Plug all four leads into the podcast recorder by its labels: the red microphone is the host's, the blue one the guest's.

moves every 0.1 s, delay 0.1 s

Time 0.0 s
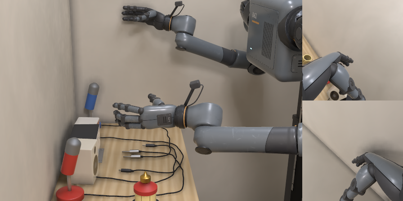C520 R481566685408496461462483591096t517487622i529606624m506607625r482607621e611616691 L488610547442496582581487557096t517513622i529394624m506393625r482393621e613605484

hold
R500502500 L500502500e500502500
R500508500e500508500 L500508500e500508500
R500516500e500516500 L500516500e500515500
R500523500e501522498 L500523499e498517498
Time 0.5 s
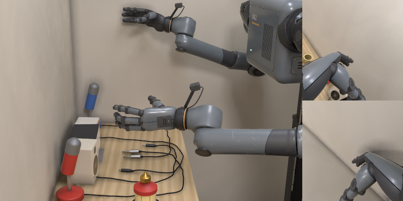C520 R481570685408496461462483591096t517487622i529606624m506607625r482607621e611620691 L488614547442496582581487557096t517513622i529394624m506393625r482393621e613608484

R500526500e501524496 L500526499e497517496
R500524500e501523497 L500524500e498519498
R500522500e500522499 L500522500e499520500
R500521500e500521500 L500521500e500521500
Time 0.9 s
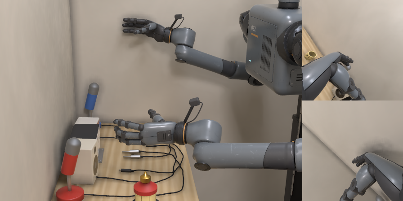C520 R481581685408496461462483591096t517487622i529606624m506607625r482607621e611630690 L488625547442496582581487557096t517513622i529394624m506393625r482393621e612617482

R500520500e500520501 L500520500e500521500
R500520500e500520501 L500520500e500521500
R500518500e499520502 L500518500e501522501
R500513500e497517506 L500513500e504526505
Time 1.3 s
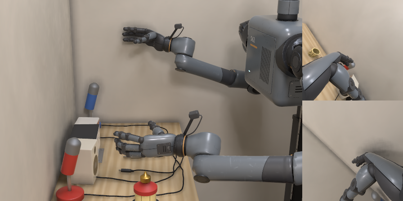C520 R481589685408496461462483591096t517487622i529606624m506607625r482607621e611637690 L488633547442496582581487557096t517513622i529394624m506393625r482393621e612623482

R500506500e498509505 L500506500e503517504
hold
hold
hold
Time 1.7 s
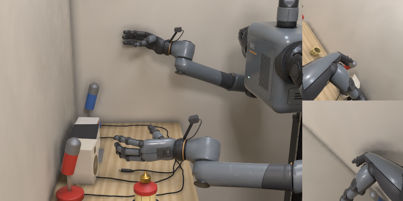C520 R481591685408496461462483591096t517487622i529606624m506607625r482607621e611641691 L488635547442496582581487557096t517513622i529394624m506393625r482393621e613630484

L500501500
hold
Lm500505500r500501500
Lm500529496r502518501
Lm500553478r504547491
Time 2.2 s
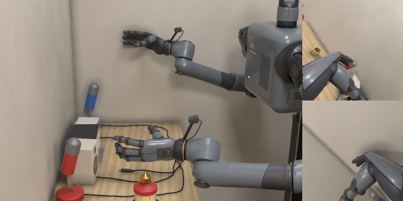C520 R481591685408496461462483591096t517487622i529606624m506607625r482607621e611641691 L488635547442496582581487557096t517513622i529394624m506396625r482394621e613630484

Li500501500m500554461r505563462
Lm500534456r503547446
Lm500513470
hold
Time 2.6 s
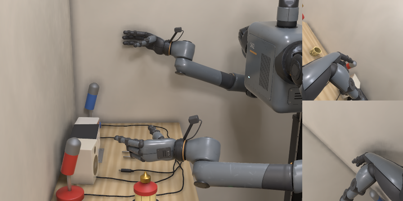C520 R481591685408496461462483591096t517487622i529606624m506607625r482607621e611641691 L488635547442496582581487557071t517513622i529395624m506455579r487460573e613630484

Lr500500494
L500501501501500500500t500498501i499506502
L500503505507501497500t500493502i499513502
L500506510515501494500t500489502i499516499
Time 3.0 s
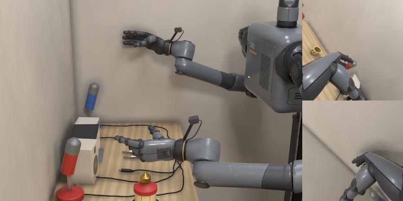C520 R481591685408496461462483591096t517487622i529606624m506607625r482607621e611641691 L488636548443494582581483556066t517511623i528401625m506456575r487460567e613630483

L500508513520501491500t500490501i499511497
L500509514522502490500t500489499i499509491
L500510516523502489500t500490493i499511485
L500511516525501488500t500489488i499511487
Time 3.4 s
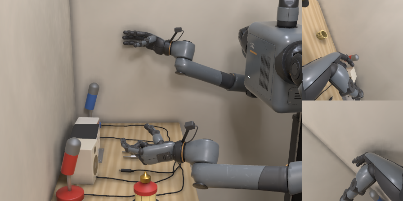C520 R481591685408496461462483591096t517487622i529606624m506607625r482607621e611641691 L488639554442476578578455544043t517496623i527418617m506456575r487460567e611633486

L500512518526501487500t500488485i499510492e495509508
L500513519527501486500t500489489i499510498e491505505
L499513519528500485500t500489494i499512500
L500514519528500484500t500490498i500505500
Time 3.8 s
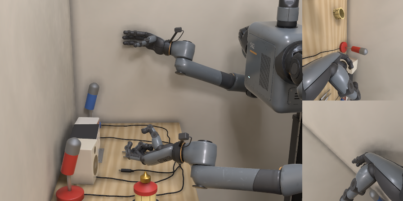C520 R481591685408496461462483591096t517487622i529606624m506607625r482607621e611641691 L488644561436459565565426518022t517482608i526431609m506456575r487460567e608637490

L500514520527500483500t500489500i499505500
L500513520526499483500i500503500
L500514520526498483500t500501499i499506498m500500499r500500499
L500514520526498482500t500505500i500501500r500500501
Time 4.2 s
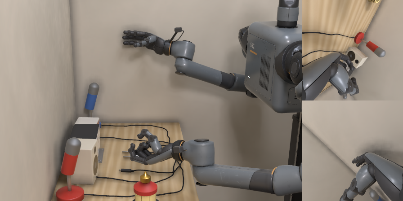C520 R481591685408496461462483591096t517487622i529606624m506607625r482607621e611641691 L487649570424455547544411485009t517473608i525437609m506456575r487460567e605641495

L500513521526497482500t500499500r500500501
L501513521526497481500t500497500r500500501
L501514522525497481500t500496500
L501513522524496481500t501496498i500505498r500500499
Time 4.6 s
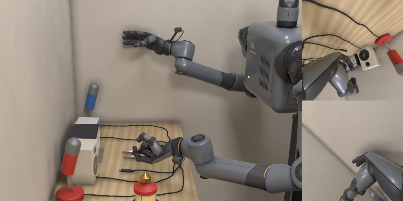C520 R481591685408496461462483591096t517487622i529606624m506607625r482607621e611641691 L487655577412462529522414455010t517473608i525437609m506456575r487460567e602643498

L502513522524495480500t501488495i499512494m500500497r500500497
L502512522524495480500t500499500i500501500m500500501r500500499
L502512523524495480500i500495502m500500501
L502512523524494479500t499505503e495509518
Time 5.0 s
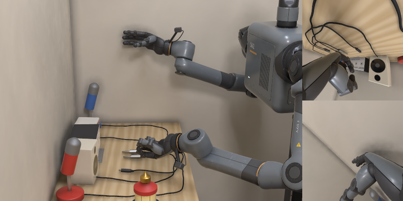C520 R481591685408496461462483591096t517487622i529606624m506607625r482607621e611641691 L487662587401486510501435424003t518468606i525441608m506456575r487460566e598647505

L503511523523493479500r500500501e496509520
L504511523523493479500e496509520
L504511523522493478500e497509521
L503510523522492478500e498508524
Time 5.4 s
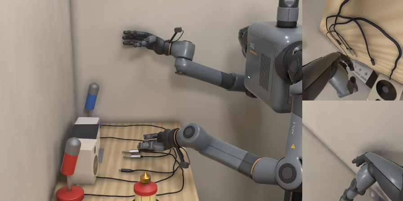C520 R481591685408496461462483591096t517487622i529606624m506607625r482607621e611641691 L489668597402517500494466406007t517470608i525437609m506456575r487460567e597651514

L503508524522491478500
L504508524521491478500
L504508523520490478500
L504507522519490479500e495504522
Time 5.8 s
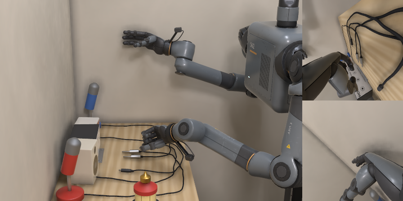C520 R481591685408496461462483591096t517487622i529606624m506607625r482607621e611641691 L491673607413549497502498400007t517470608i525437609m506456575r487460567e597654526

L504505521518490480500e489501512
L503504519516491482500e487499508
L503504517514492484500e487497505
L503503515512493486500e487497502
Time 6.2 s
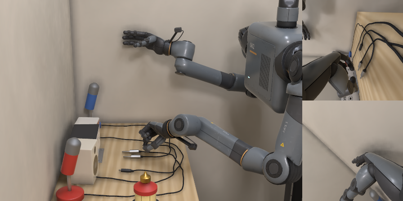C520 R481591685408496461462483591096t517487622i529606624m506607625r482607621e611641691 L493676616430572502518520404007t517470608i525437609m506456575r487460567e592654530

L502502509507495491500e491498500
Le496499500
hold
hold
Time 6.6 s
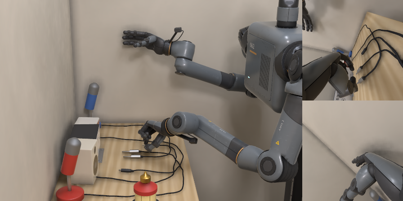C520 R481591685408496461462483591096t517487622i529606624m506607625r482607621e611641691 L494676618436577503524524406007t517470608i525437609m506456575r487460567e590653531

hold
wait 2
L497510500e495498497
L493519500e491497495
L492522500e493498499
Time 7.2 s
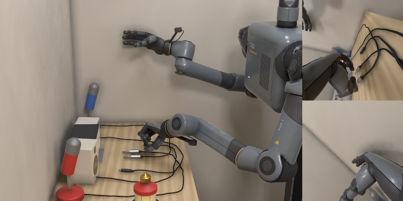C520 R481591685408496461462483591096t517487622i529606624m506607625r482607621e611641691 L492681618436577503524524406007t517470608i525437609m506456575r487460567e588653530

L494520501e498500503
L497516501e501501504
L500512500e502501503
L500507500e502500501
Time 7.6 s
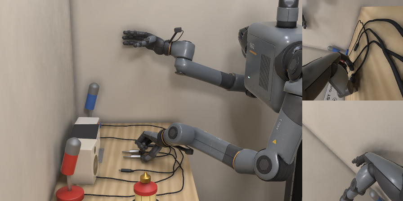C520 R481591685408496461462483591096t517487622i529606624m506607625r482607621e611641691 L490688619436577503524524406007t517470608i525437609m506456575r487460567e587653531

Le501500500
hold
Lt502496500i500503500
Lt501494500i499505500
hold
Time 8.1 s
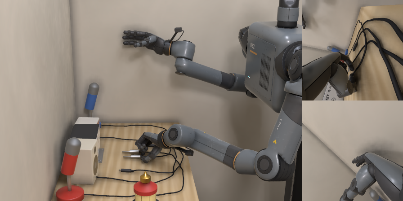C520 R481591685408496461462483591096t517487622i529606624m506607625r482607621e611641691 L490688619436577503524524406006t516470607i525437609m506456575r487460567e587653531

Li500505500
Li500505500
hold
Lt500498500i499505500
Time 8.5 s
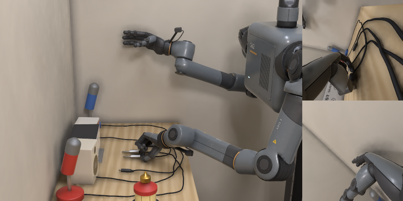C520 R481591685408496461462483591096t517487622i529606624m506607625r482607621e611641691 L490688619436577504524524406000t517464607i525443609m506456575r487460567e587653531

Lt500497500i499505500
hold
L500503498t501499499i500502499
Lt501496498i500505497m500500497r500500497
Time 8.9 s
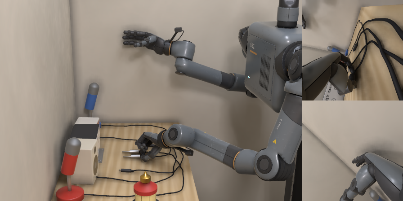C520 R481591685408496461462483591096t517487622i529606624m506607625r482607621e611641691 L490688619436577504524525406000t517463608i525446610m506456575r487460567e587653531

hold
L500502498m500500497r500500497
L500499498m500500497r500500497
L500494498m500500497r500500497
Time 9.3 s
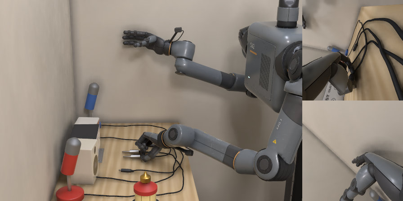C520 R481591685408496461462483591096t517487622i529606624m506607625r482607621e611641691 L490688619436577504524524406000t517463607i525446609m506456572r487460564e587653531

L500488499t501497499i500504498m500500497r500500497
L500486500t501498499i500503498m500500497r500499498
L500490501
Lr500499500
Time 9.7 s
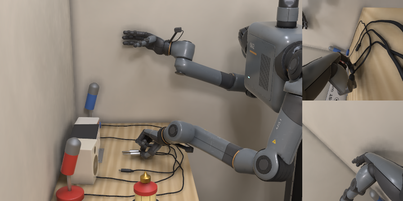C520 R481591685408496461462483591096t517487622i529606624m506607625r482607621e611641691 L490684618436577503524524406000t517463607i525446609m506456568r487459560e586652530

Lm500500501
hold
L499499500t501496499i500504498
L492497500t501495498i499505497m500500499r500500499
L482494500500501500500m500500497r500499498
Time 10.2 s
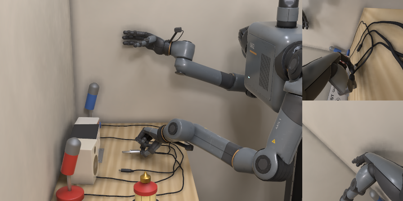C520 R481591685408496461462483591096t517487622i529606624m506607625r482607621e611641691 L490683619436577503524524406000t517463607i525446609m506456568r487459560e585652530

L474491501500502501500r500499497
L469490501m500500497
L471492500
L476495499t501495498i499506497m500499498r500500499
